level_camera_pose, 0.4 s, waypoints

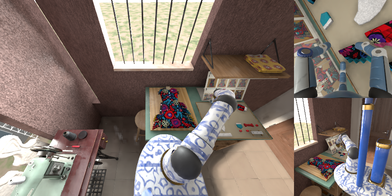R 682 787 540, 50 85 16, -80 52 -31, 70, tips 0 -43 146, 37 22 146, -37 21 146. Base. Head 0 52. Camera 829, 0 78 62, 100 0 0
R671697385550585516420552469070t500500500i500500500m500500500 B500500500 E500500

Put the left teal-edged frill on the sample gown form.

R671700385549586515420551469071t500499500 E501500
